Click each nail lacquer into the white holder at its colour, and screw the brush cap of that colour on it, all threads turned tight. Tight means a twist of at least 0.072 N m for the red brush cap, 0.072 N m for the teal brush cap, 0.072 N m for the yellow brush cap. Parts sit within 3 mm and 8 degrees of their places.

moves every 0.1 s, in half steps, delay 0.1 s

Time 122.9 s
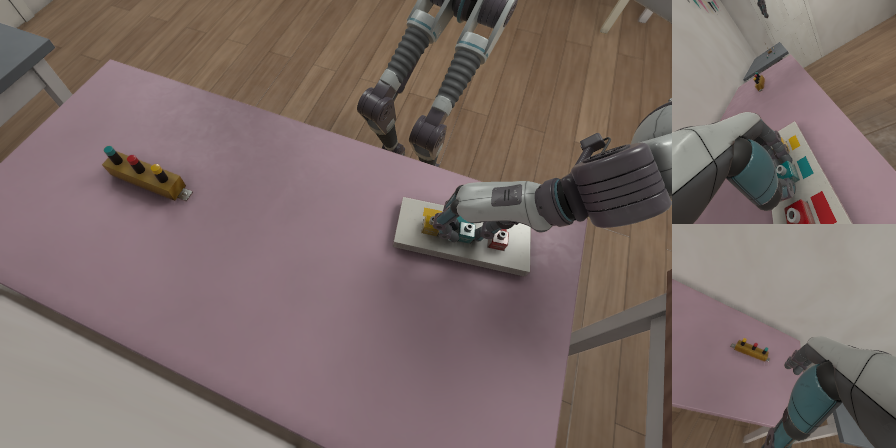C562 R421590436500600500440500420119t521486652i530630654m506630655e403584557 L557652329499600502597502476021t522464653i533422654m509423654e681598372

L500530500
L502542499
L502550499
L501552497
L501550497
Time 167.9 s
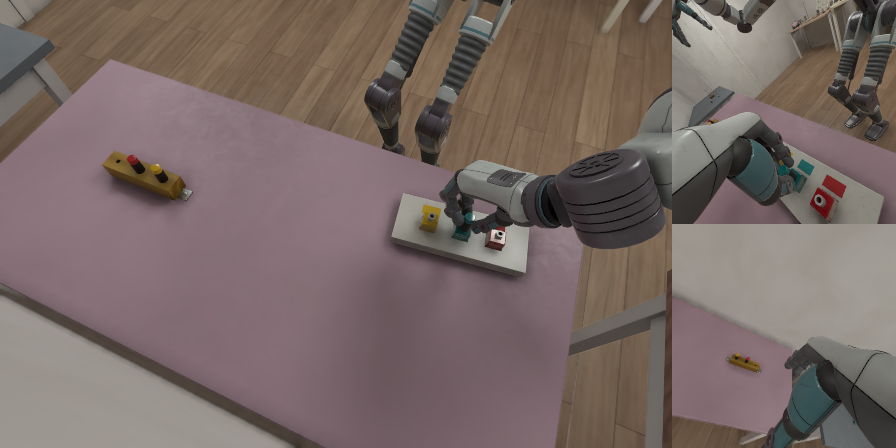C562 R421560436500600500440500420119t521486652i530630654m506630655e404567549 L557642331500600501567500426011t522458652i535427655m509428654e664560362

L501498502500444500500t500507501i499493500
L503498501500426500500t500503501i499497500
L503498501500418500500e564492543
L503498501499422503500i500501500
L500496500499432503500
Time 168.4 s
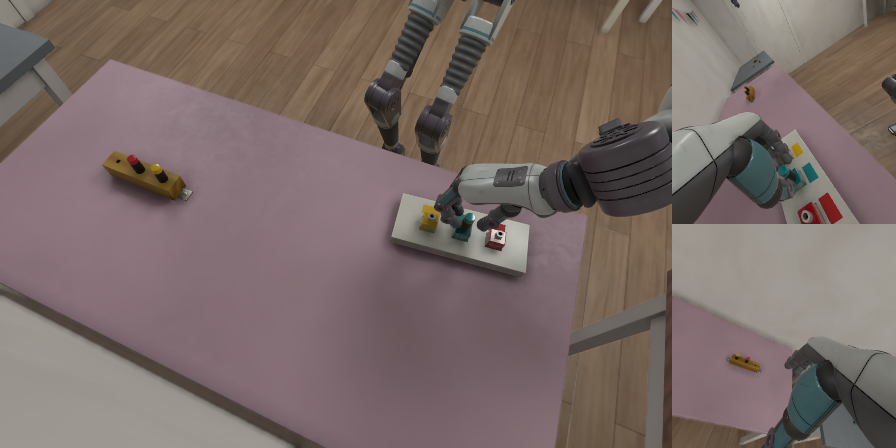C562 R421560436500600500440500420119t521486652i530630654m506630655e404567549 L557642331502600501595499470024t522465654i534419655m509421654e676559369

L501498502498438501500
L499498503498438501500
L501500502498440501500
L501500502499442503500
L501500502500442500500
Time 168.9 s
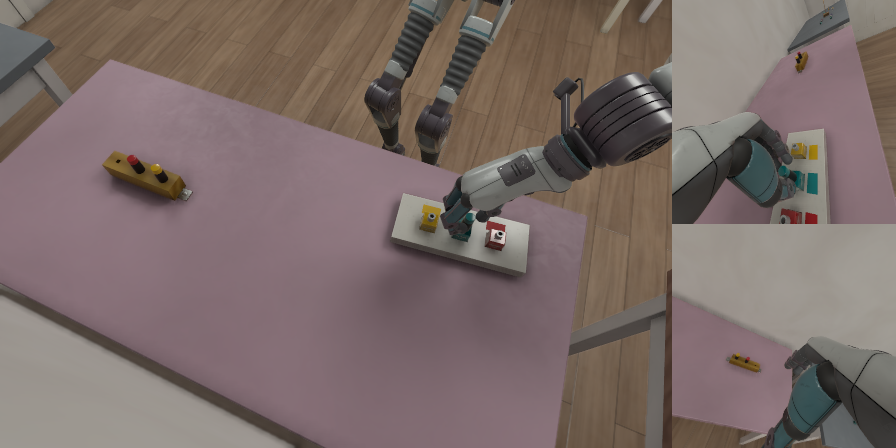C562 R421560436500600500440500420119t521486652i530630654m506630655e404567549 L557642331501600501596498528023t522464654i534420655m509421654e685560376

L501500502500440500500
L498498501498438501500
L498498501498436501500
L498500501497428499500
L498500501497420499500e452494462
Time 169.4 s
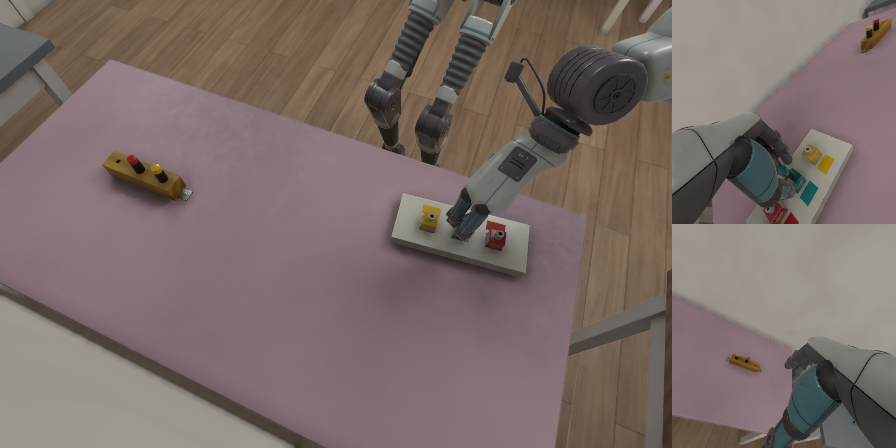C562 R421560436500600500440500420119t521486652i530630654m506630655e404567549 L557642332500600502566499575023t522464654i534420655m509421654e685561376

L496502501499412498500
L497500499499404498500
L498502501499398496500
L498502501501396496500e383500436
L496502501501394496500
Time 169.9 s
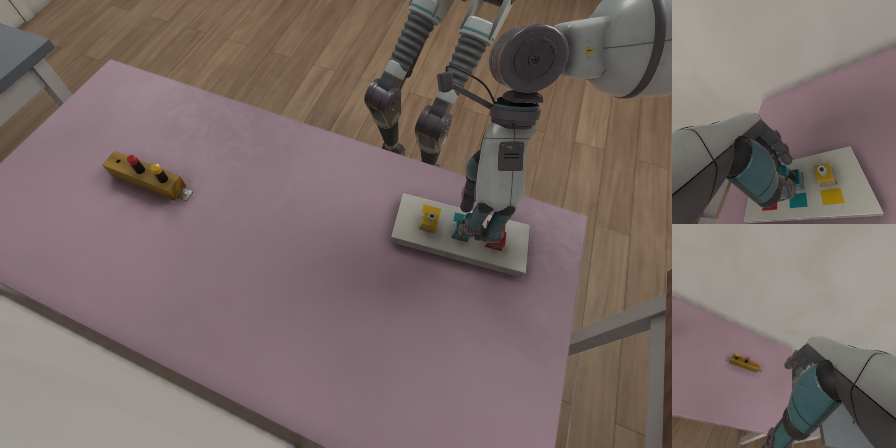C562 R421560436500600500440500420119t521486652i530630654m506630655e404567549 L557642332499600501490499599023t522464654i534420655m509421654e668561364

L496500499501394496500e389506451
L496502501501400496500
L498498501502418495500e425510474
L500502500502442495500e445496482
L500498500501470496500
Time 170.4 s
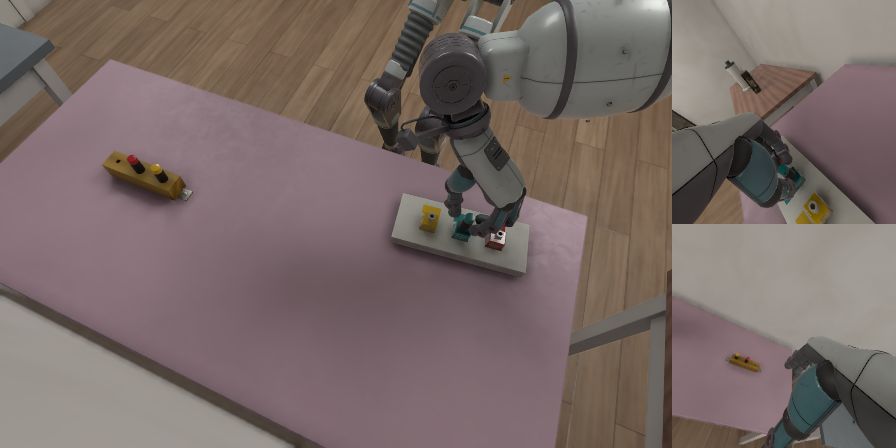C562 R421560436500600500440500420119t521486652i530630654m506630655e404567549 L556642332499600500416499554023t522464654i534420655m509421654e644563353

hold
hold
hold
L499502498502502499500t499496500i500503500m500502501
L499502498500504500500t499493500i500506500m500504501
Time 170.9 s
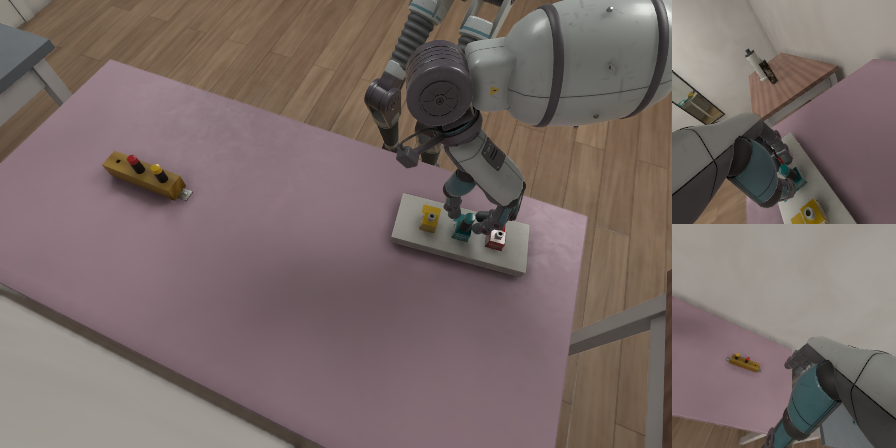C562 R421560437500600500440500420119t521486652i530630654m506630655e404568549 L557642332501600500410501543023t522464654i534420655m509421654e640561352

L499500498500504500500i500506500m500505500
L502500499500504500500t500494500i500506500m500506500
L500500500500508500500t500494500i500507500m500506500
L501500502500514500500t500499499i500501499m500506499
L500500500500534500500t501492497i499505498m500503498
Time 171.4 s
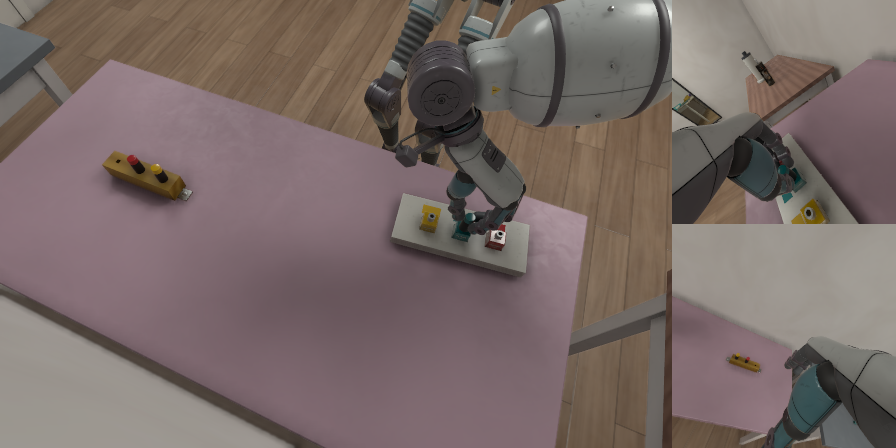C562 R421560436500600500440500420119t521486652i530630654m506630655e404568549 L557642331501600500412501547009t521457654i534427656m509427655e641561352

L500500500500558500500t502479493i497511496m499508495e543490514
L503500501499580503500t504468487i497517494m499513493
L503500501499594503500t504465485i497518493m499515492e587486535
L504500501499602503500
L504500499499602503500t504467486m499516492
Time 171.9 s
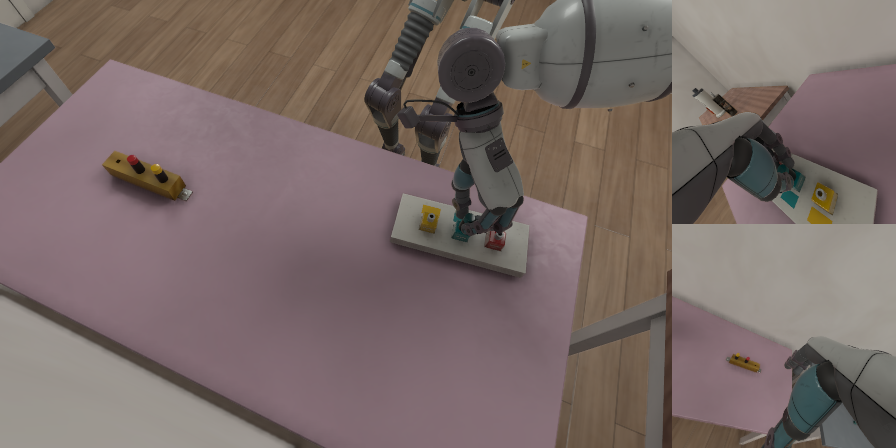C562 R421560437500600500440500420119t521486652i530630654m506630655e404567549 L557642332501600501451500587005t521455653i535429655m509429654e654559357

L504500499499602503500e610500563
L503500497499602503500
L501500497501596502500
L501502497501586504500
L501504497501578504500
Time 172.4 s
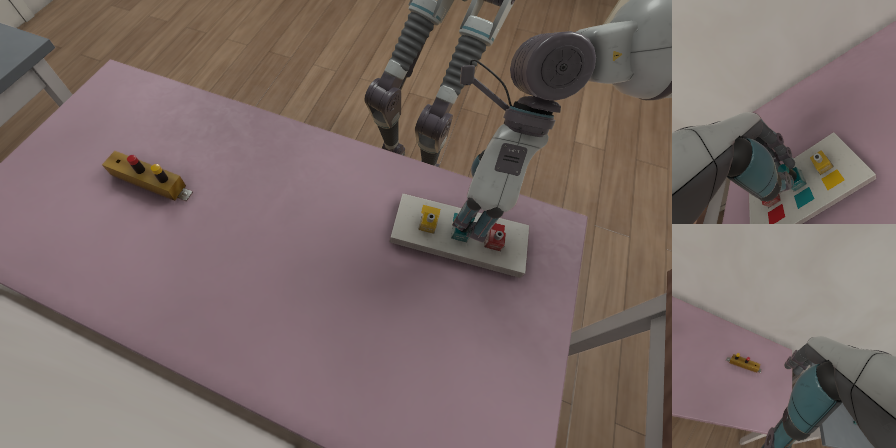C562 R421560437500600500440500420119t521486652i530630654m506630655e404567549 L557643331502600500540499592005t521454653i536430655m510428655e679559371

L501504497501568504500
L502506499501562504500
L501508497501560502500
L499508498503558501500
L499510498503556501500e490492489
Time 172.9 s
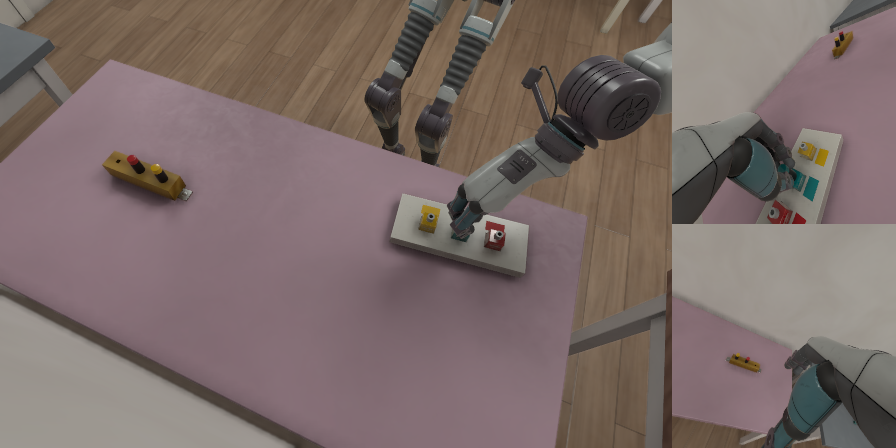C562 R421560437500600500440500420119t521486652i530630654m506630655e404567549 L557643331500600499586500550005t521454653i536430655m510428654e686560377

L499510498503552501500
L499508498502546499500
L500510500502540499500
L498508501502536499500
L498508501502528499500
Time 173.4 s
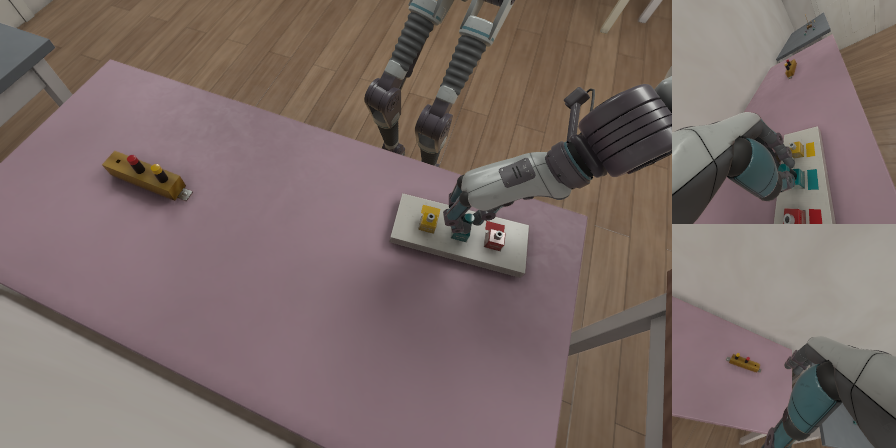C562 R421560437500600500440500420119t521486652i530630654m506630655e404567549 L557643331499600499600501508005t525455653i536429655m510430654e683559375

L500500500500494500500m498512493
hold
hold
Li494519492m499511494
hold
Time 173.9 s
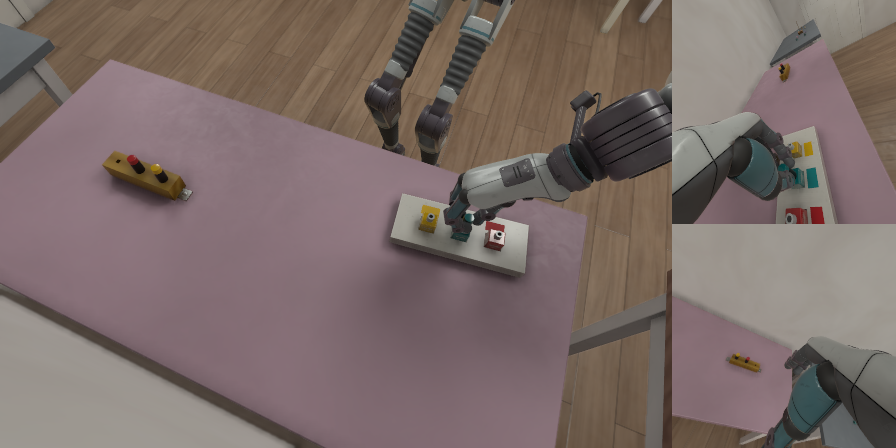C562 R421559437500600500440500420119t521486652i530630654m506630655e404567549 L558643331499600499600501504003t524454653i536429655m508432653e683559375

L499502498500502500500
L499502498500508500500
L499504496500514500500t500469486
L499504496502516499500
L499504498502518499500
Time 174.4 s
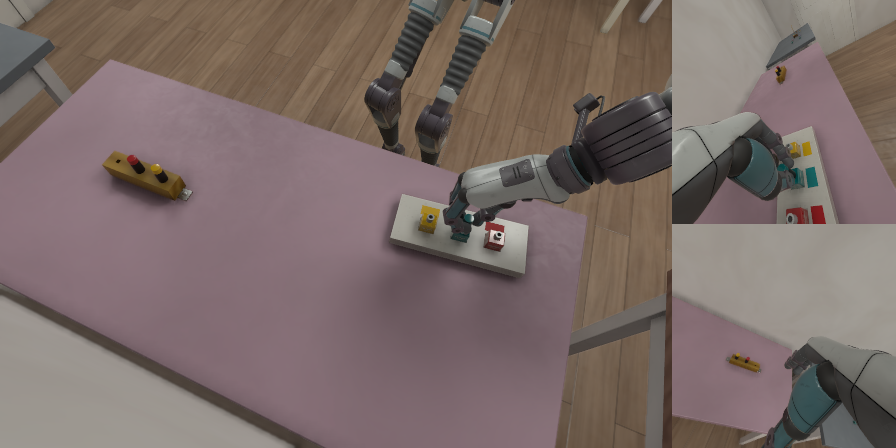C562 R421559437500600500440500420119t521486652i530630654m506630655e404567549 L557643331499600499600501498003t524453653i534428655m507432653e682559374

L499504498500520500500
L499504498500520500500
L499504498500520500500t498469486m501510495
L497504499499518498500
L498504501501514497500t496470486i496522491m501509496
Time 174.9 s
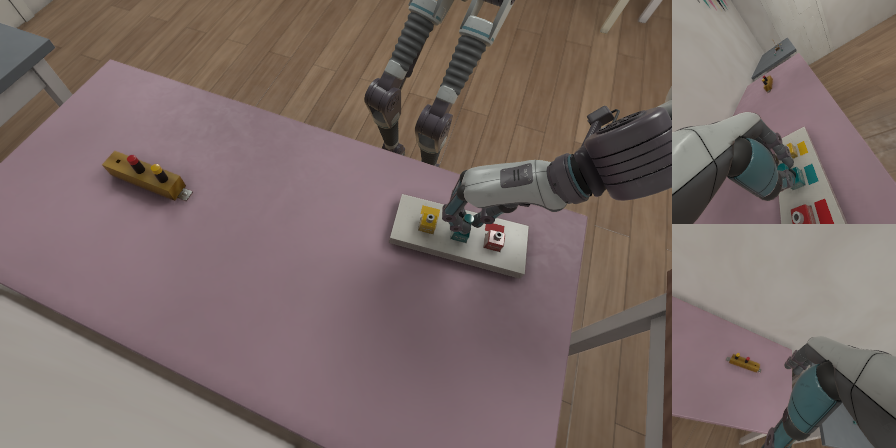C562 R421560437500600500440500420119t521486652i530630654m506630655e404567549 L557643330498600499598502481003t525453653i534427655m507433653e680560372

L498504501502510499500
L499504503500508500500
L501502502500508500500t493469486m499507496
L500500500500498500500
hold
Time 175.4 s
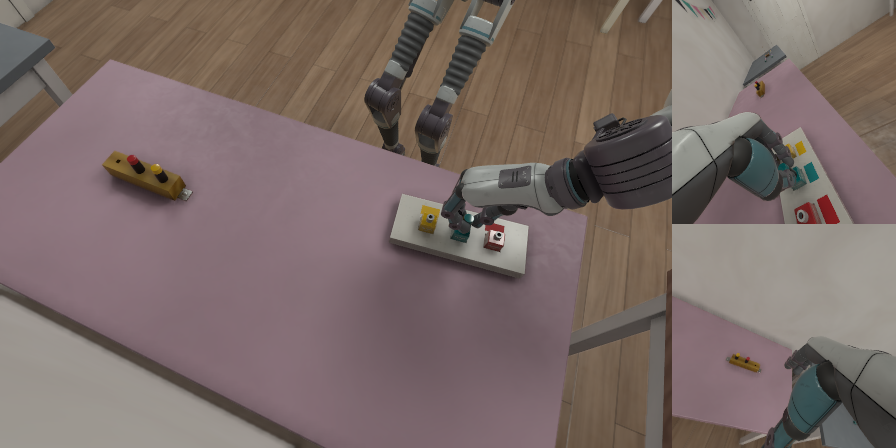C562 R421560436500600500440500420119t521486652i530630654m506630655e404567549 L557643330498600499596502472002t527453653i534426655m508434653e678560370

Lt492470486
hold
hold
L499498498t491470486
L499496498
hold
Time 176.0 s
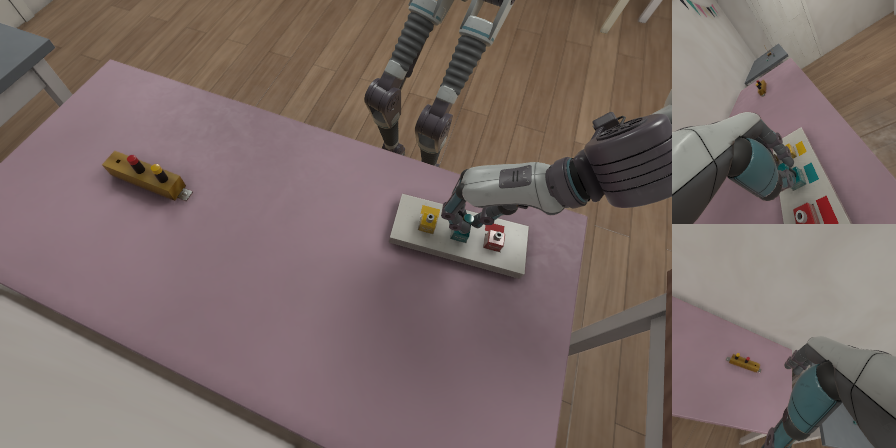C562 R421560436500600500440500420119t521486652i530630654m506630655e404567549 L557643330498600499597502475002t526453653i534426655m508434653e678560371

hold
Lt490470486m501507497
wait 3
L501494502
Lt488470486m500506497
hold
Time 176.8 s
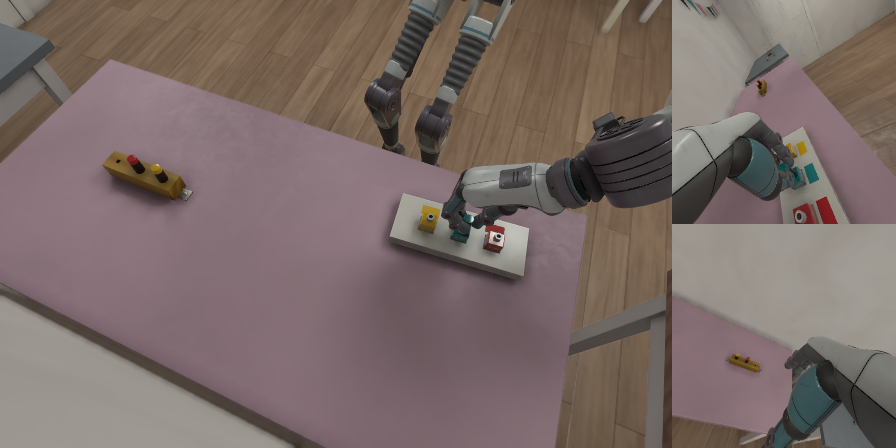C562 R421560436500600500440500420119t521486652i530630654m506630655e404567549 L557643330498600499597502475003t526453653i535426655m509433653e678560371

L499494503
hold
hold
hold
Lt488470486
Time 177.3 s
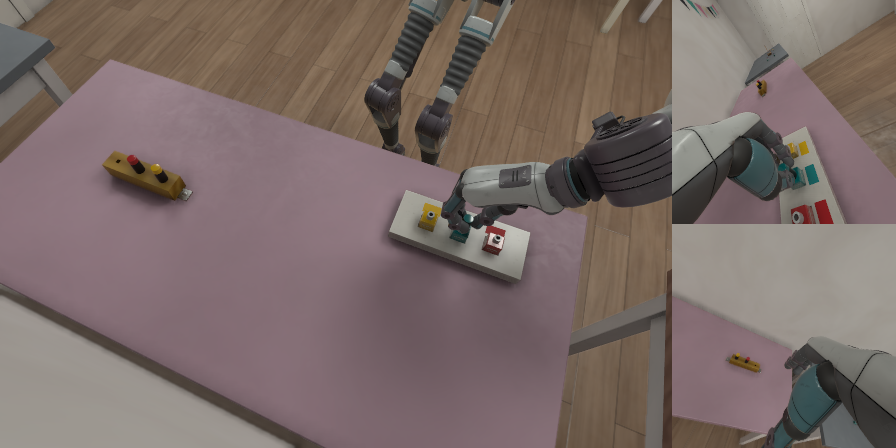C562 R421560436500600500440500420119t521486652i530630654m506630655e404567549 L557643330498600499597502475003t524453653i535427655m508432654e679560371

hold
hold
hold
hold
hold
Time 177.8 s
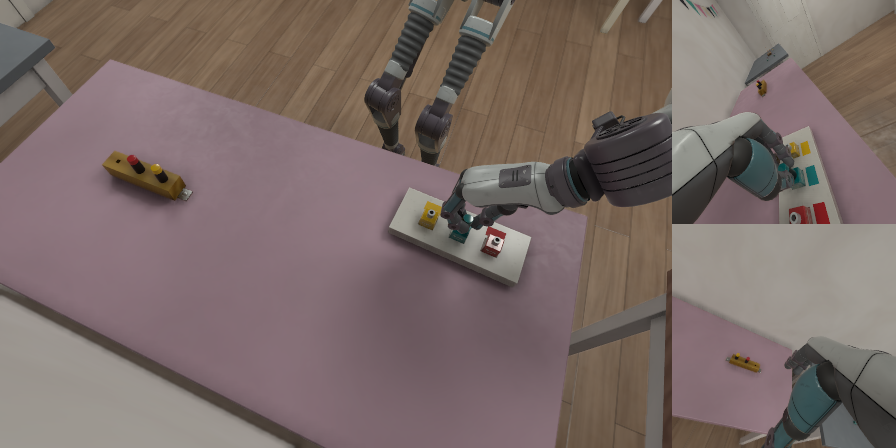C562 R421560436500600500440500420119t521486652i530630654m506630655e404567549 L557643330498600499597502475003t523453653i535427655m508432654e679560371

hold
hold
hold
L501494502
hold
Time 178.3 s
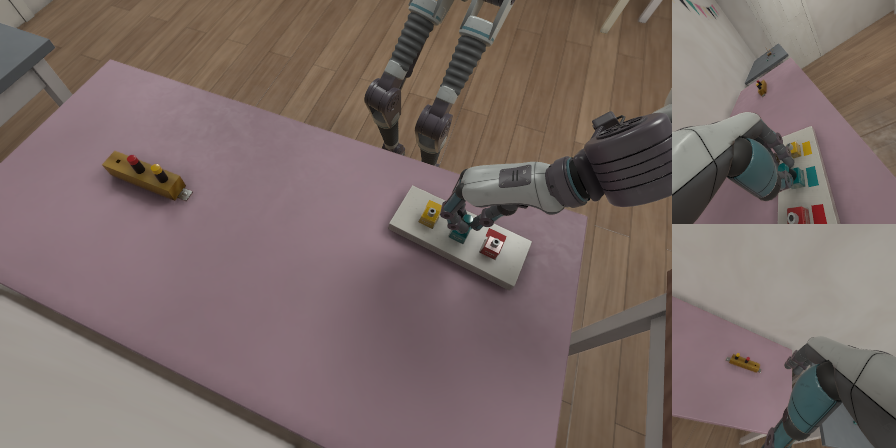C562 R421560436500600500440500420119t521486652i530630654m506630655e404567549 L557642330498600499597502475003t521453653i535427655m508431654e679560371

hold
hold
Lt491472487m500509496
Lt498477490i496519492m500508496
L500494500502502499500t506495499i498507498m500503499
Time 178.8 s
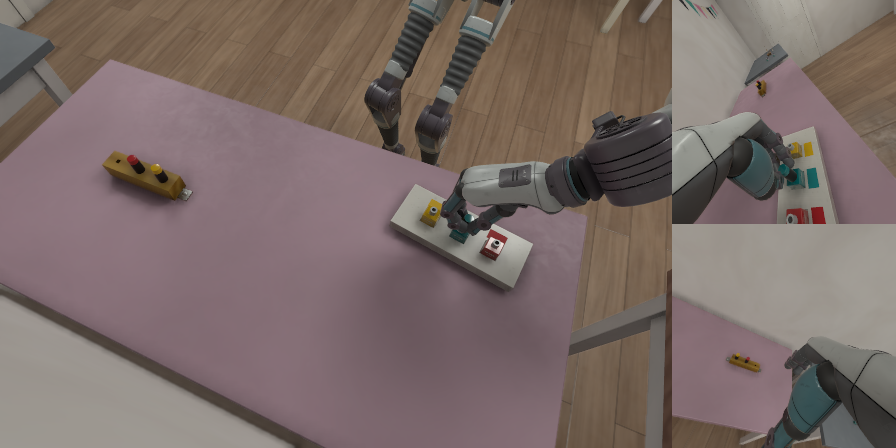C562 R421560436500600500440500420119t521486652i530630654m506630655e404567549 L557642330498600499597501475000t508446649i535429655m509431654e679560371

L500492500502504499500t509505502i500498500m500499500
L500490500t508505502i499498500
L501488502t507504502i499498500m500498500
L501480502t504502501
L499468503501496497500t502502500i500498500m500497500
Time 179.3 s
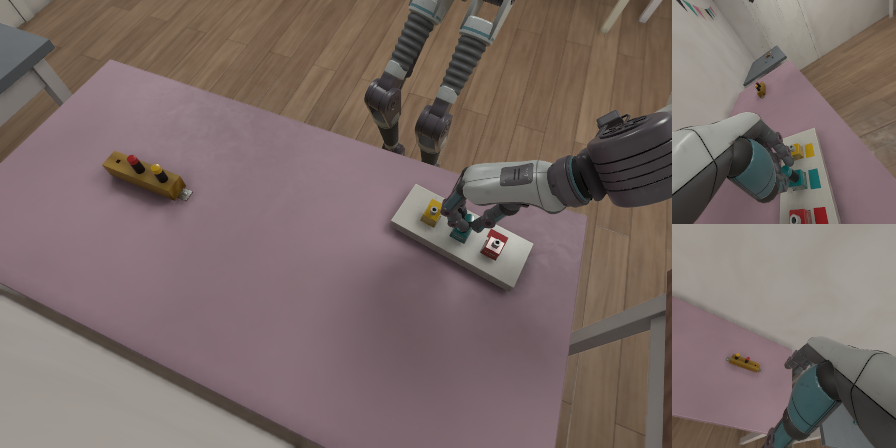C562 R421560436500600500440500420119t521486652i530630654m506630655e404567549 L557641330499600500596501473006t515454652i535425655m509430654e678560370

L481456505501492497500t503506500i500495499m500494500
L457450509501488497500t503510500i499493499m500491500
L419462516501482497500t503512501i499492500m500489500e458480471
L387480524500478500500t503509501i499495500e436474457
L372494527500478500500
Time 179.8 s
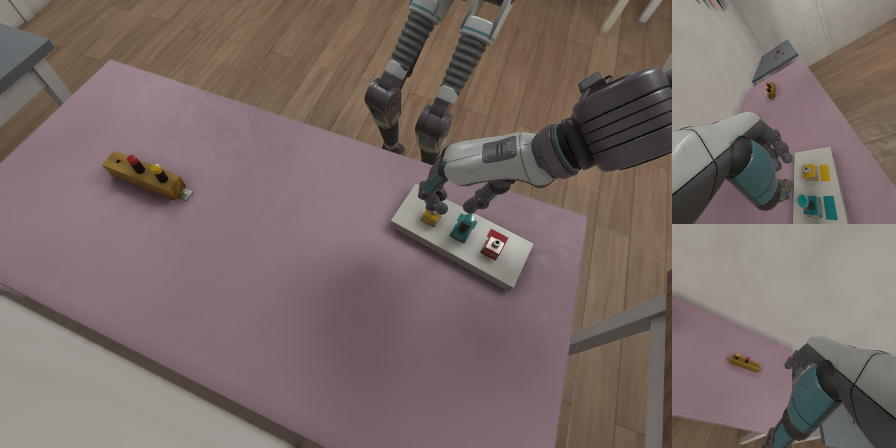C562 R421559437500600500440500420119t521486652i530630654m506630655e404567549 L545630333500600501599500484027t519465653i534417655m509418654e674557368

L370502528500476500500
L370502528499476503500
L372506529499476503500e395480457
L370506530499476503500e386476460
L368504528499476503500e382474466
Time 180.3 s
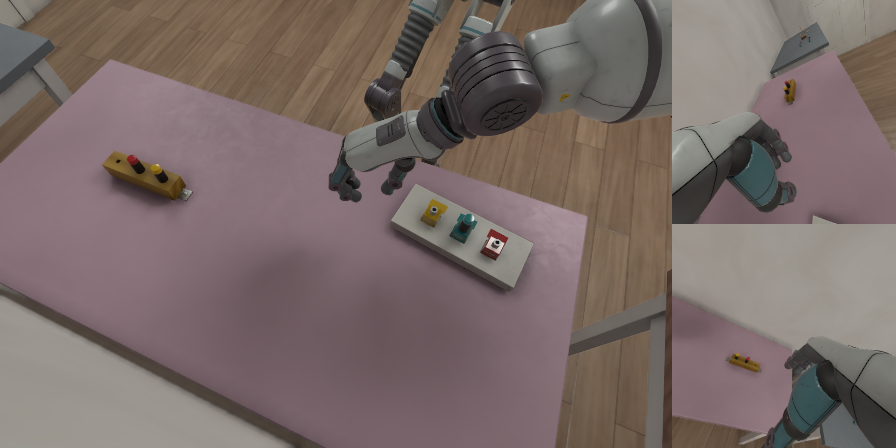C562 R421559436500600500440500420119t521486652i530630654m506630655e404568549 L511630340501600501600499506032t521468653i534416654m509416654e649551355

L370506530499476503500e377482472
L370506528499476503500e373488478
L372510529500476500500e369498484
L370506528498476501500e365500491
L370504528498476501500e368502499
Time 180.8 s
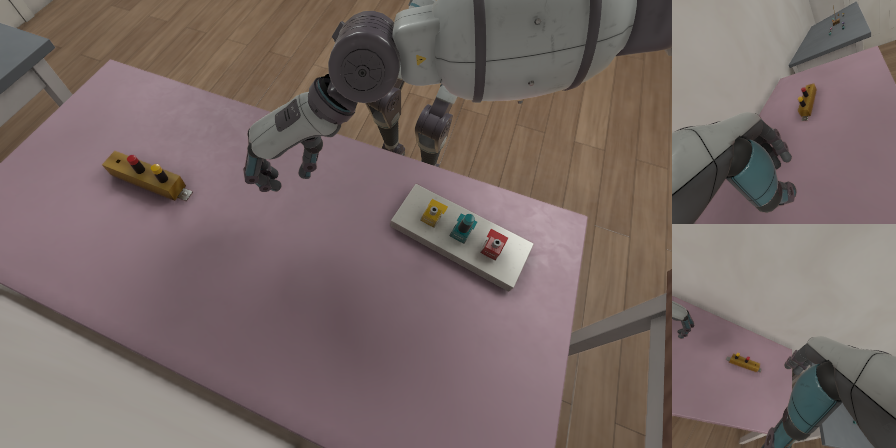C562 R421560436500600500440500420119t521486652i530630654m506630655e404567549 L477632347501600501596499528032t521468653i534416654m509416654e616547348

L370504528499476503500e364506506
L370506528499476503500e365508515
L372508527498476501500e366510523
L370504528498476501500e363510532
L372510529498476501500e364514541
